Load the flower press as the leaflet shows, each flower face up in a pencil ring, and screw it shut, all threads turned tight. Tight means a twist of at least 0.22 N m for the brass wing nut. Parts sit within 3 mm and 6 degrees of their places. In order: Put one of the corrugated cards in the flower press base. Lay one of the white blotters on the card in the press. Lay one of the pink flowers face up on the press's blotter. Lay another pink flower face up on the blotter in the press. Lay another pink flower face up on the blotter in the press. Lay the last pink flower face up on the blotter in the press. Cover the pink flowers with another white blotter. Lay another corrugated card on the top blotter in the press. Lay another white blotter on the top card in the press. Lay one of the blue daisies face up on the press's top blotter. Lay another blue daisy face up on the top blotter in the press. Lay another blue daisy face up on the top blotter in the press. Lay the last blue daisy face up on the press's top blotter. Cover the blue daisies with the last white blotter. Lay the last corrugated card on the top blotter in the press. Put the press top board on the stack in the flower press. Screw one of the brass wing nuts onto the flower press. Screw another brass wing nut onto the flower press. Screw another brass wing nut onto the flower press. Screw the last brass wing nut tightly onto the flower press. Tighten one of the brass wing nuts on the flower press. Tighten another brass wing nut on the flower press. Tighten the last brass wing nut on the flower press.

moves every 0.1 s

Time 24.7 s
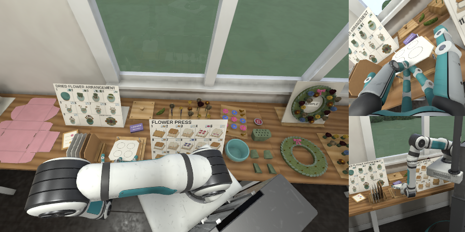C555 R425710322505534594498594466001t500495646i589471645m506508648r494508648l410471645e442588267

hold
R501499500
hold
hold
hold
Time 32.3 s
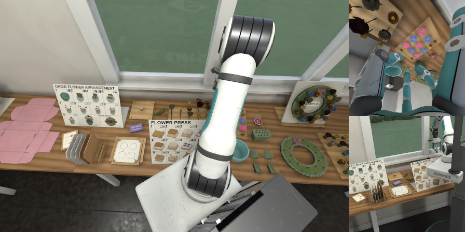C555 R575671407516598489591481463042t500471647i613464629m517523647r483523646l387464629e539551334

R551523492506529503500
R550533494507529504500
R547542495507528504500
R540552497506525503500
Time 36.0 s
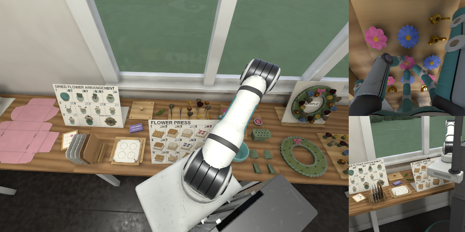C555 R606730405500600501537501407028t500479648i613464629m513518648r487518647l387463629e569589350

R499498499i494502505l506502505
R499486499i494502505l506502505
R499471499i494502505l506502505
R500454499i494502505l506502505
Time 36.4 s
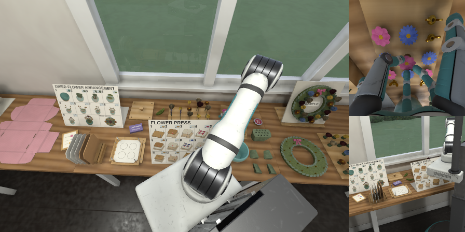C555 R605722404500600501537501407028t500479647i606466635m513518647r487518647l394466635e567585348

R499442500i494502505l506502505
R496436502499499500500i494502504l506502504
R491436505499498500500i495501503l506502504
R481440509500496500500
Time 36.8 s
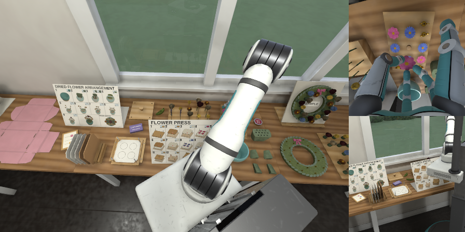C555 R603695406500600501539500408028t500479647i599468640m513519647r487518647l401468640e561568341

R470445512500494500500i496501502l505501503
R459454516499491500500
R451464518499489500500i496501502
R445475519500488501500
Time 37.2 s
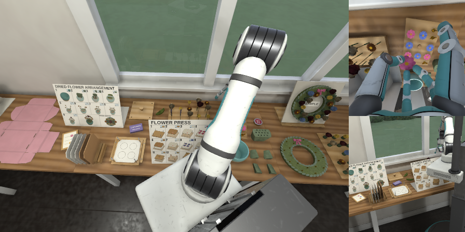C555 R584677414501600500552500415028t500479647i595469642m513519647r487518647l405469642e550557337

R441483518500488501500
R438491515499488500500
R436496513500487500500
R436498510500487501500
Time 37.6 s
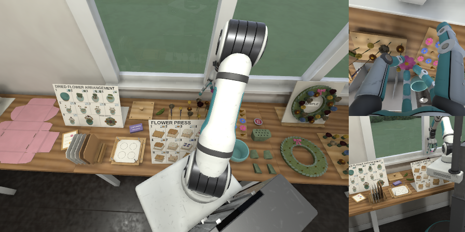C555 R561674420501600500565499424028t500479647i594469643m513519647r487518647l405469643e538554338

R436498506500487501500
R436499502500487501500
R435499499500487501500
R435499496500487501500
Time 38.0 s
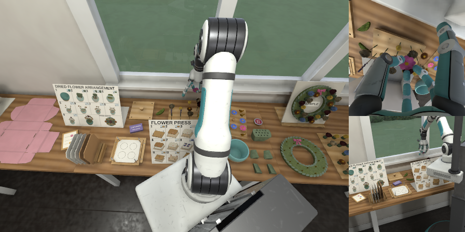C555 R533673422501600500579499439028t500479647i594469643m513519647r487518647l405469643e527553339

R436499493501487500500
R437499490501486500500
R437499487500486501500
R438499484500487501500
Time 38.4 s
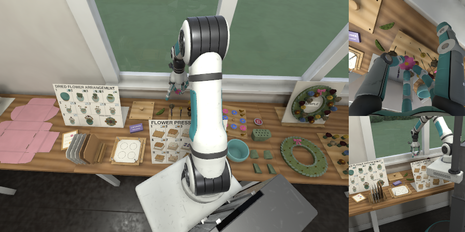C555 R502673418501600500591499459028t500479647i594469643m513519647r487518647l405469643e515551336

R439499481500487501500
R440499477500486501500
R441499474499486501500
R442499471499486501500
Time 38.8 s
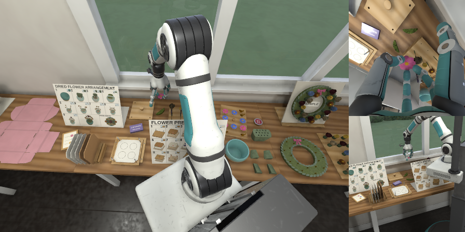C555 R475673408501600500598499478028t500479647i594469643m513519647r487518647l405469643e505550332

R444500468500486500500
R446500465500486500500
R448499463500486501500
R451499460500486501500
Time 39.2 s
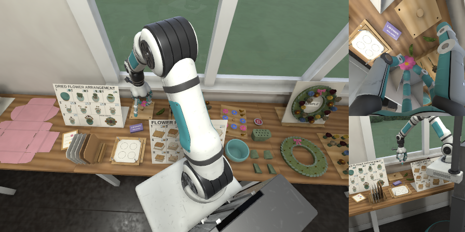C555 R452674393501600501600499500028t500479647i594469643m513519647r487518647l405469643e496548326

R453500457499486501500
R455502455499486501500
R458504453500486501500
R461511452500486501500
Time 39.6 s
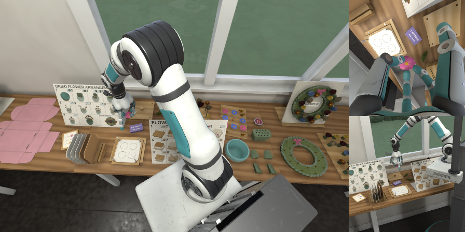C555 R432675373501600501598499521028t500479647i594469643m513519647r487518647l405469643e488547318

R465520452499487501500
R471533457499488500500
R477543463500490500500
R485552472500492501500
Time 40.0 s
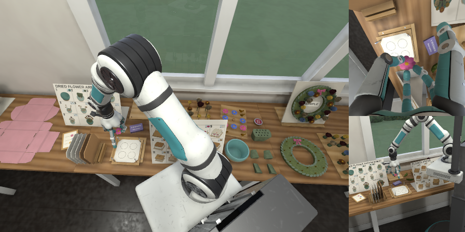C555 R419691356501600501593498537028t500479647i594469643m513519647r487518647l405469643e477552315

R492558480499495501500
R498560489499498501500
R501558495500499501500
R502548498
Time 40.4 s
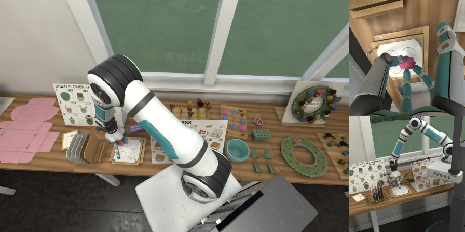C555 R418714351501600500591499541028t500479647i594469643m513519647r487518647l405469643e465566320

R502535499
R502517500
R502505500
hold
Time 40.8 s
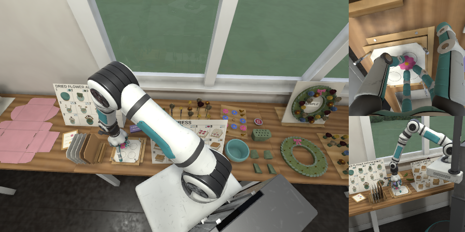C555 R418724351501600500591499541028t500479647i594469643m513519647r487518647l405469643e461573323

hold
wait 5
R503499500
hold
hold
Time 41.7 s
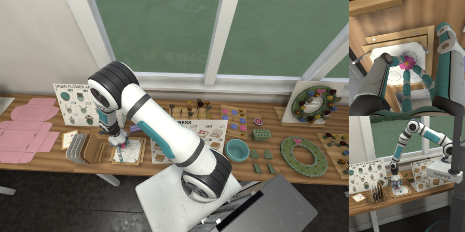C555 R419724351500600500591500541028t500479647i594469643m513519647r487518647l405469643e461573323

hold
R502507502
R502514504500500501500
R502511503
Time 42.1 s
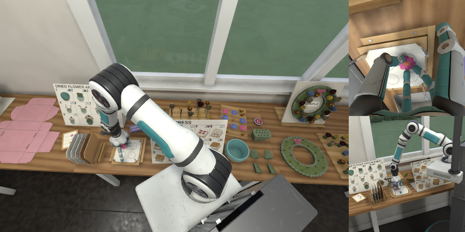C555 R419728353500600500591500541028t500479647i594469643m513519647r487518647l405469643e460575324

hold
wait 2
R501499500
hold
Rt500506497l501501500
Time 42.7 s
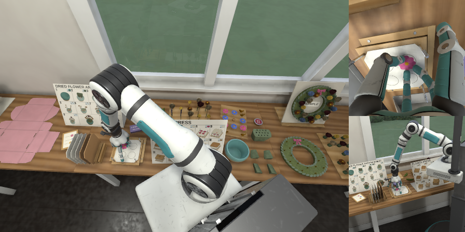C555 R419728353500600500591500541028t500479647i594469643m513519647r487518647l406469643e460576325

R500499500t500503497i504499498m498497498r502498498l496499498
R499500499t500497499i512497492m501501499r499501499l487496492
Rt500494500i513496491m503504500r497504500l482494487
Rt500493500i512496491
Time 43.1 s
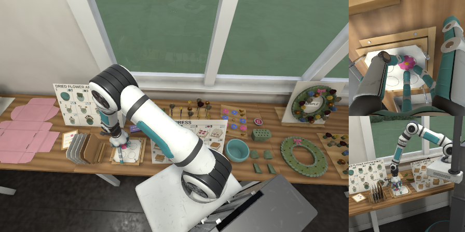C555 R418729352500600500591500541034t500475646i605466636m515520646r485520646l392465634e460576325

Ri509497493
R502496500t500499500i506498495
R504485502500501500500t500499500m501502500r499502500
R508473505499503500500m501501500
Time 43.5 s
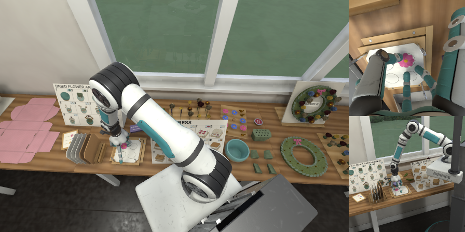C555 R419724353500600500592500540040t500472646i612464630m517523647r483523646l388463630e461574324

R520463514498507499500
R532458524498510499500
R535457532500509501500
R534459538501507501500
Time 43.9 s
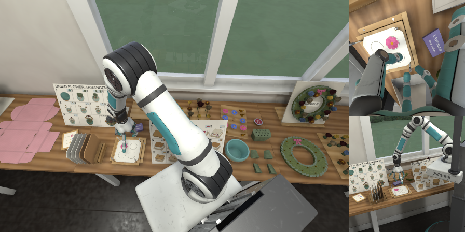C555 R431707364499600499596501528042t500471646i612464629m517523647r483524646l388463630e473562325

R532463543503504501500
R531467547504501501500
R532471549505500501500
R534473549506500501500
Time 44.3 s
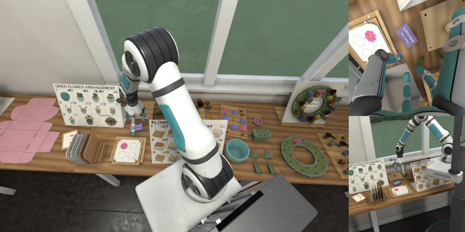C555 R445693385497600505597502526042t500471646i612464629m517523647r483524646l388463630e486554328

R538475547506500500500
R541477545505501499500
R545479542504503499500
R550481538503505499500
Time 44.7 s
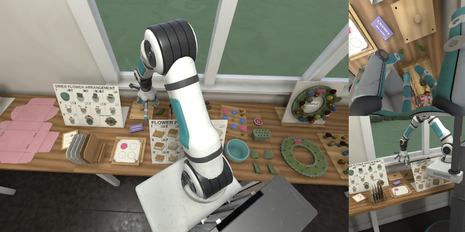C555 R460685402497599511597500524042t500471646i612464629m517523647r483524646l388463630e497551331

R554482533503507499500
R556483529502508499500
R558484525501509500500
R561486522500511500500
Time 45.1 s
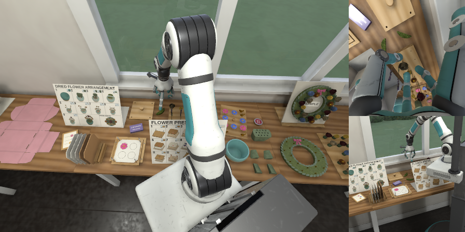C555 R487677416499599513599500510042t500471646i612464629m517523647r483524646l388463630e507550332

R562487518499513500500
R563488513499514501500
R564490510499514502500
R565491507498515502500
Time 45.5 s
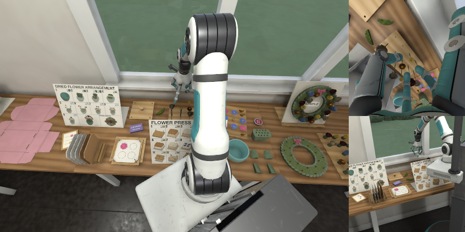C555 R511673422499599512600502492042t500471646i612464629m517523647r483524646l388463630e519549333

R565493504498516502500
R565494501498517503500
R565496499498518503500
R566498497498518504500
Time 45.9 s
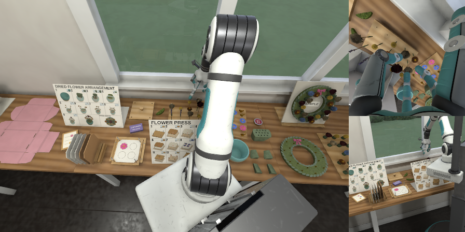C555 R543671423496600509593507464042t500471646i612463629m517523647r483524646l388463630e530550334

R565501495499518504500
R565504494499518504500
R564507494499518504500
R564512494500518504500
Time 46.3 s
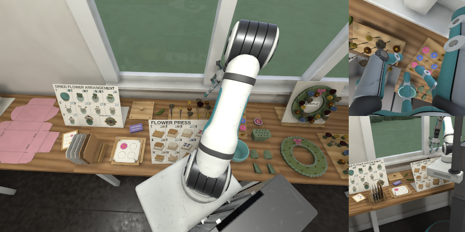C555 R567673421492599508581512443042t500471646i612464629m517523647r483524646l388463630e543554336

R562518493500516503500
R559524493500514503500
R552534495499510501500
R544544498499506499500
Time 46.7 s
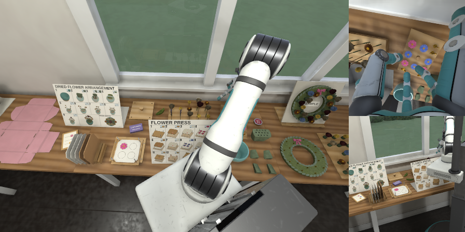C555 R595686419489599509566514426042t500471646i612463629m517523647r483524646l388463630e557564340

R529553502498500497500
R515558505497494496500
R498560508497487494500
R486557510497484493500
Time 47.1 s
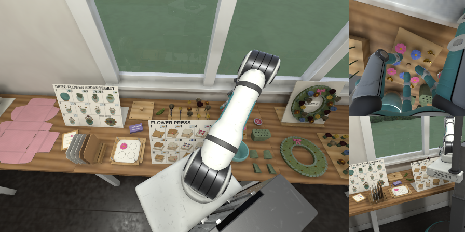C555 R602708423497600509574509433042t500471646i623463618m517523647r483524646l388463630e564581350

R476556507494483495500i494501507
R472557504487483499500i490501512
R476552501483487503500i486494514
R481551497i482489517
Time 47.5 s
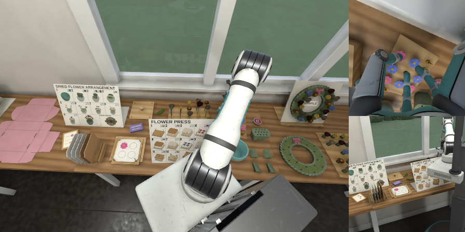C554 R598712429505599515581505441042t500471646i629475614m517523647r483524646l388463630e560582354

Ri479488518
Ri476486520
Ri475484521
Ri472483522
R485550491482490505500i470481523
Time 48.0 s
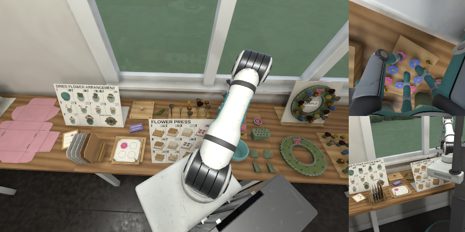C554 R598712429505599515580505440042t500471646i628475615m517523647r483524646l388463630e560582354

Ri467479523
Ri463477524
Ri461475524
R500502502500500500500i461473524
Ri457472524
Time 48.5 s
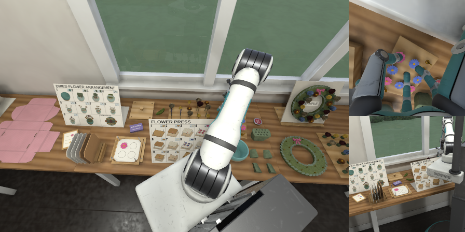C555 R598711427507598519579506439042t500471646i621463621m517523647r483524646l388463630e559578351

R501504506i459480519
Ri465490516
Ri471497514
R494506498i470501515
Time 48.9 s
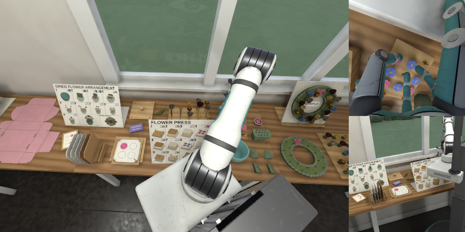C555 R600710428508597522579508439042t500471646i605446628m517523647r483524646l388463630e560578350

R494497496i473503516
R496486493491496501500i472505517
R503477485490489500500i477507515
R512473479489482498500i482509512
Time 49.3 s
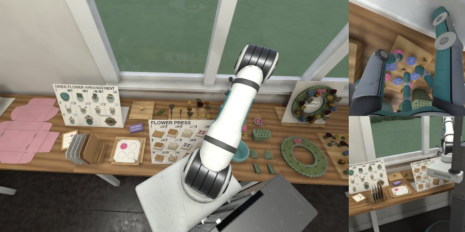C555 R600704424506598516583504444042t500471646i589449639m517523647r483524646l388463630e559574347

R516474478489477497500i490510508
R515477481490474498500i512508497
R512483485492472499500i522506491
R510488488494472499500i522505490
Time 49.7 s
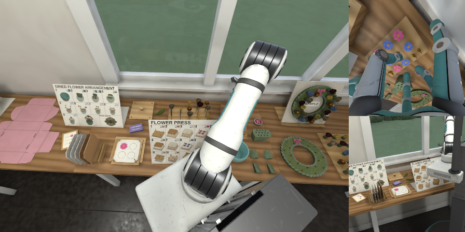C555 R607695416505600506598496478042t500471646i592460642m517523647r483524646l388463630e561571344

R508493490495472500500i515505492
R506498494497472502500i512502492
R505505497499472502500i510500493
R505511500501472502500
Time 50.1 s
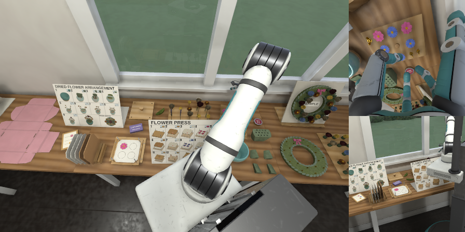C555 R610694414502600503598497521042t500471646i610464632m517523647r483524646l388463630e563572343

R505517503503472503500
R504522505504472503500
R503528506505473501500
R503531507505473501500
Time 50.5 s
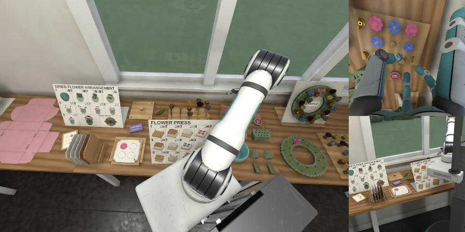C555 R612704416497600508581498559042t500471646i612464630m517523647r483524646l388463630e567579345

R500529505504472501500
R497525503502472500500
R493518501500472499500
R489513500499472500500
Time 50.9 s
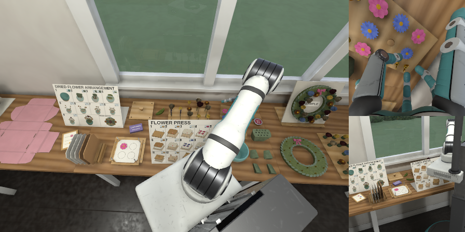C555 R611715418492599508550497587042t500471646i612464630m517523647r483524646l388463630e570588348

R487507498497472500500
R486504498496472499500
R484503499495472499500
R482504500495472499500
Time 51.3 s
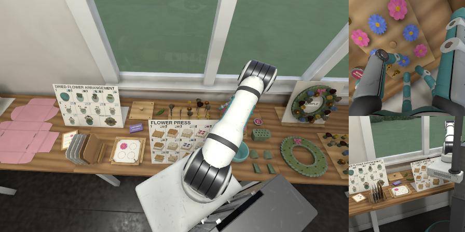C555 R605718418491600498509502600042t500471646i612464630m517523647r483524646l388463630e567592352

R481506502496473498500
R478510504497473498500
R476515506499475499500
R477516507500479499500
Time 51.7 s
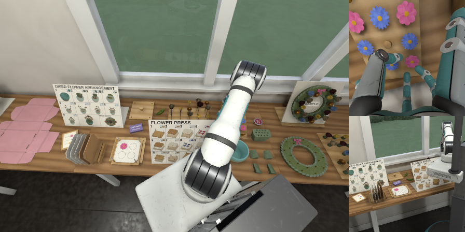C555 R596723420496600491469507595042t500471646i612464630m517523647r483524646l388463630e562595356

R485510504500488499500
hold
hold
hold
